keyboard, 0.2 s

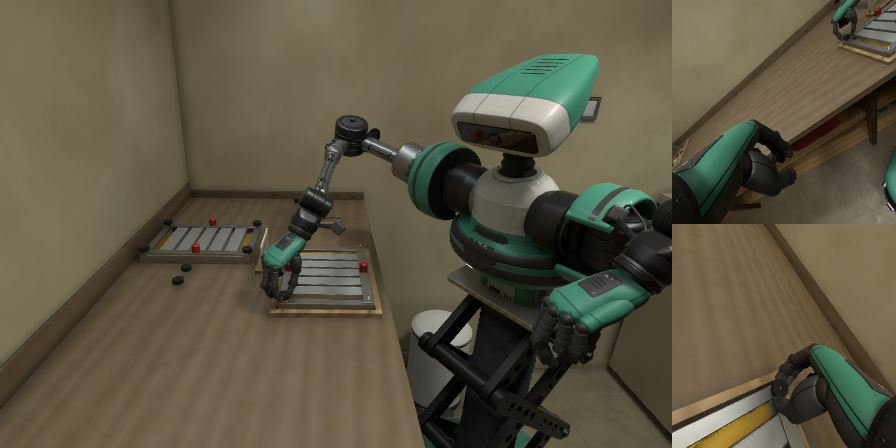R -107 525 858, -1 100 -1, -75 -1 -66, 19, tips 13 29 124, 24 63 125, 6 63 125, -10 40 62, -21 40 56. L 317 378 474, 1 100 1, 100 -1 5, 16, tips 15 -31 125, 23 -62 126, 7 -62 126, -10 -40 66, -21 -39 59. Base. Camera 573, 1 38 93, 100 -3 0

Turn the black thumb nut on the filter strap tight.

R> a1 f1 w1 e6 x15 thumb 0 2 -1 ring 0 0 -1 little 1 1 -2
